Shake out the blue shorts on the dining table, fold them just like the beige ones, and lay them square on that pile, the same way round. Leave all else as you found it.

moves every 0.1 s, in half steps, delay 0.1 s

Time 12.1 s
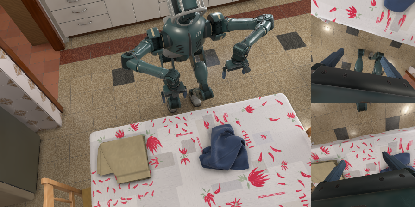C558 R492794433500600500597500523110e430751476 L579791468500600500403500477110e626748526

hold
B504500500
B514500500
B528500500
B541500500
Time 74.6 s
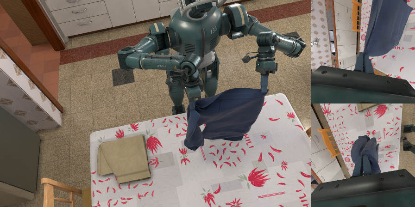C558 R511721378501597474481525595004e445690424 L589724393498571429502571571003e641732462

hold
hold
hold
hold
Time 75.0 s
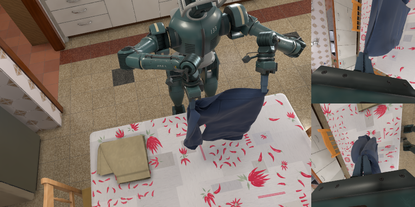C558 R511721378501597474481525595004e445690424 L589724393498571429502571571003e641732462

hold
hold
hold
hold
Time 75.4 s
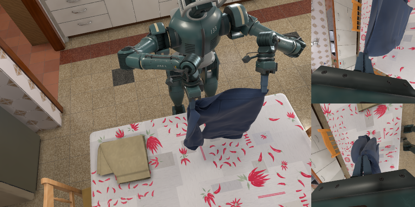C558 R511721378501597474481525595004e445690424 L589724393498571429502571571003e641732462

hold
hold
hold
hold
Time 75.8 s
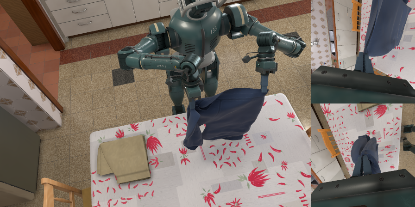C558 R511721378501597474481525595004e445690424 L589724393498571429502571571003e641732462

hold
hold
R500514500500502493500 L497498501
R502528501500502486500 L494496498498500499500
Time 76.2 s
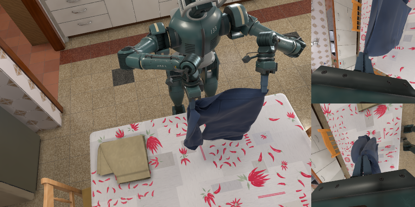C558 R511721378502597474481526595004e445690424 L589724393498571429502571571003e641732462

R502534501502502482500 L491494496
R503534502502502482500 L489492498
R505536503503502481500 L491492499
R505538503502502478500 L491492499
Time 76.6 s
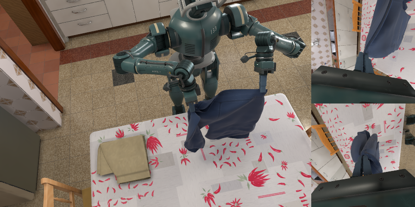C558 R512729378514596475486527595004e439696424 L587723392498570429502571570003e640732460

R503540502502500478500 L489492498
R503544502504500476500e460534510 L489492498
R505546503503502473500 L489492498
R505546503503502473500 L488490497
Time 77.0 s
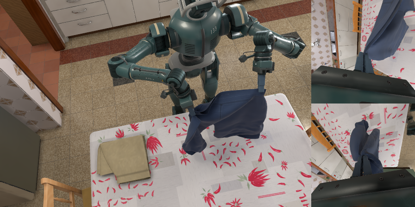C558 R513738379531592477492526596004e431704425 L584721392498570429503571570003e638730458

R505548503502502471500 L487488499
R506550506503502469500 L487488499
R507550507503502469500 L487488499
R510548506503502469500 L488488497e497478498
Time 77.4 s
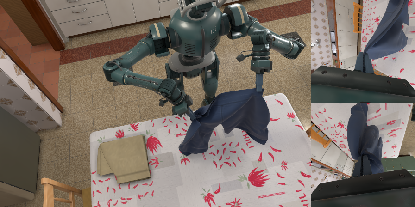C558 R514749380551583479499525597004e422714428 L582719391498571429503571570003e636728456

R515546507503502469500e474538519 L488488497e502472501
R520544510502502471500e480534513 L488488497e496476500
R526542512504502472500e486530510 L487488499
R527542510504502472500 L489488498
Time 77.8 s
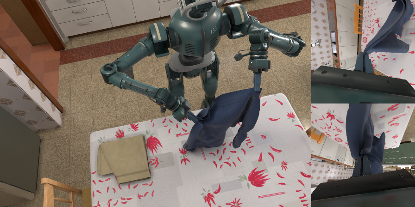C558 R518760382568570480506522597004e416723432 L579716391498570429503571570003e635724455

R527538510503502473500 L491488496
R528536511502502475500 L491488499
R530532512502502478500 L491488499
R530528512502502478500 L491490499
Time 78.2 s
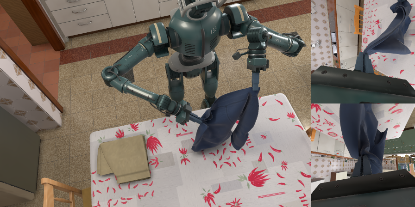C558 R525768384581555481511518598004e415730433 L576714390498570429503571570003e633721454

R528526511501502479500 L494492498
R524526511502502482500 L494490498
R524522511502502482500 L493490500
R522520510503500485500 L493492500e499484502
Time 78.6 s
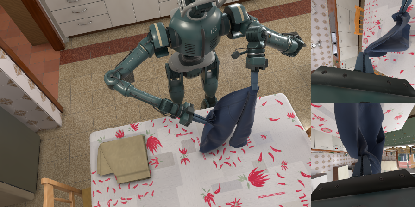C558 R531774386588543480515514598004e416737432 L575712390498570429503571570003e631720453

R514512504502500489500
L500496500
hold
R499500502
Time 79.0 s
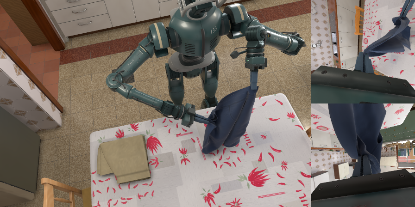C558 R534776387591537480516512598004e417742432 L574711389498570429503571570003e631718453

hold
R500502500500500500510
R500502500500500500506
R500500500
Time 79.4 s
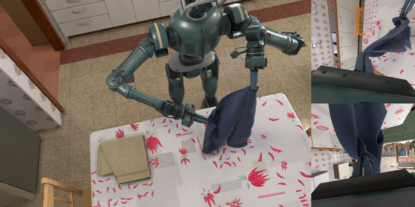C558 R533777387591537481516512598009e417742432 L574711389498570429503571570003e631718453

hold
R500500500500500500513
hold
hold
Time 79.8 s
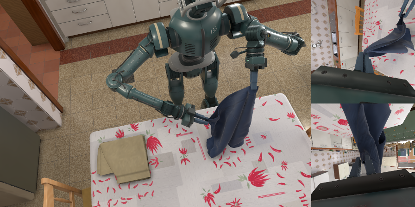C558 R533777387591537481516512598019e417742432 L574711389498570429503571570003e631718453

hold
R500498500500500500519
hold
hold
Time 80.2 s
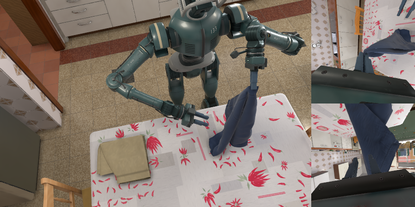C558 R533776387591537481516512598036e417742432 L574711389498570429503571570003e631718453

hold
R499500502500500500508
R496502502500500493500
R492504505501500484500
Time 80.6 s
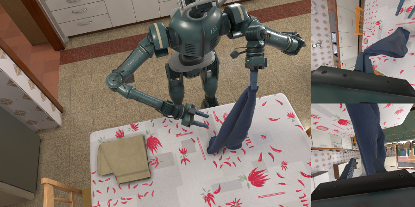C558 R533776387591536481516512598049e417742433 L574711389498570429503571570003e631718453

R478512508502500478500
R465518511504502476500
R453524515504502476500e476560563
R446530517501500477500
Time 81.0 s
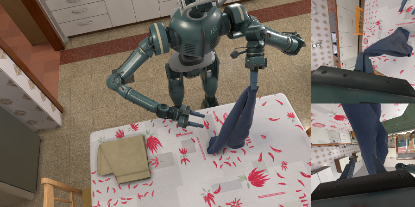C558 R528779389596521480519506598049e414754441 L574711389498570429503571570003e631718453

R443532518500500478500
R443530518501500479500e491552570
R449528517501500484500e498548565
R455526514501500487500e502540556
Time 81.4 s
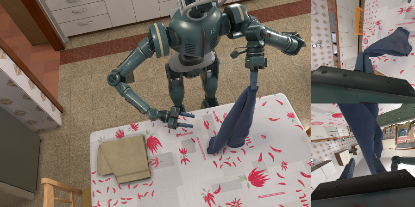C558 R515786393598506480520502598049e410766456 L574711389498570429503571570003e631718453

R470518509501500491500e503526535
R488508504e500512514
Re501502503
hold
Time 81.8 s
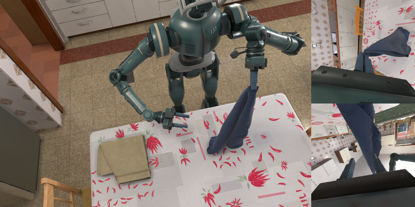C558 R509789395598501480520501598049e410772464 L574712389498570429503571570003e631718453

hold
hold
hold
hold
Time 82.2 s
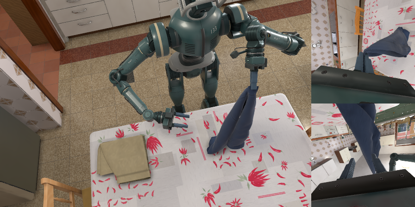C558 R509789395598501480520501598049e410771464 L574711389498570429503571570003e631718453

hold
hold
hold
hold
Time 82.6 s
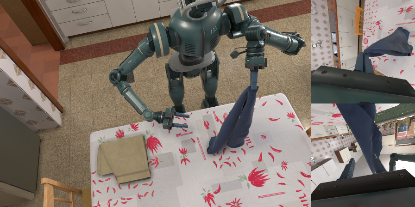C558 R509789395598501480520500598049e410771464 L574711389498570429503571570003e631718453

hold
hold
hold
hold
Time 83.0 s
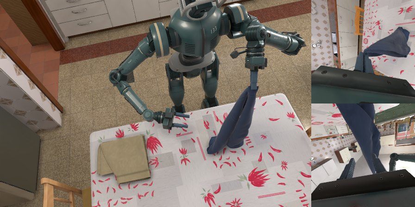C558 R509789395598501480520501598049e410771464 L574711389498570429503571570003e631718453

hold
hold
hold
hold
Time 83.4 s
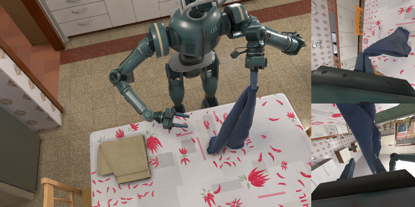C558 R509789395598501480520501598049e410771464 L574711389498570429503571570003e631718453

hold
hold
hold
hold
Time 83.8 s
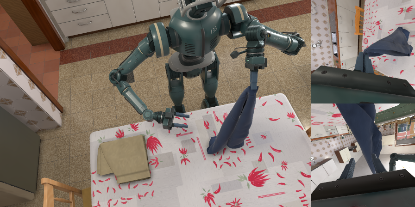C558 R509789395598501480520501598049e410771464 L574711389498570429503571570003e631718453

hold
hold
hold
hold
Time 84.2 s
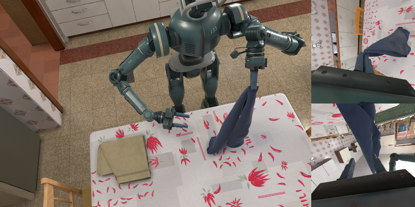C558 R509789395598501480520500598049e410771464 L574711389498570429503571570003e631718453

hold
hold
hold
hold
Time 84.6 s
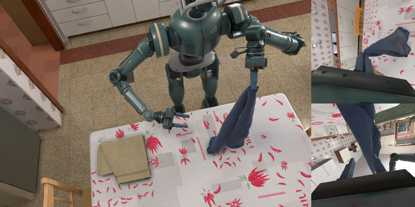C558 R509789395598501480520500598049e410771464 L574711389498570429503571570003e631718453

hold
hold
hold
hold
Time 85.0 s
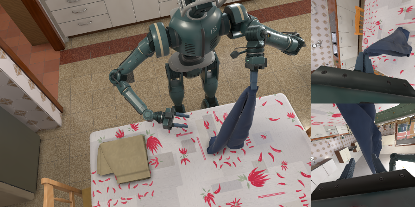C558 R509789395598501480520500598049e410771464 L574711389498570429503571570003e631718453

hold
hold
hold
hold
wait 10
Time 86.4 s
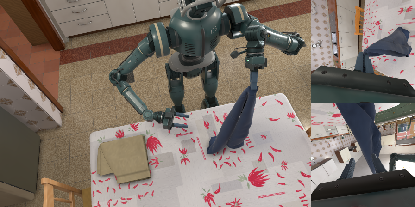C558 R509789395598501480520500598049e410771464 L574711389498570429503571570003e631718453

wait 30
R500500500501502498500
R503500502501504498500 L503500499502494501500
R507498504500506500500 L503498499504486505500e497484501
R507496504500506500500e501510513 L503498499504484505500e496474502
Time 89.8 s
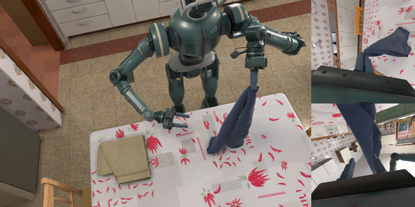C558 R510789395598500478522500598049e410772465 L574712389499571429501571571003e631718453

R506498506500506500500e504512517 L503498499504484505500e495474504
R507498507500508500500e504512517 L504498498504482505500e495474504
R507498504500508500500e502510516 L506500499505482503500e497470505
R508496505500508500500e502510516 L506500499507482504500e496466507
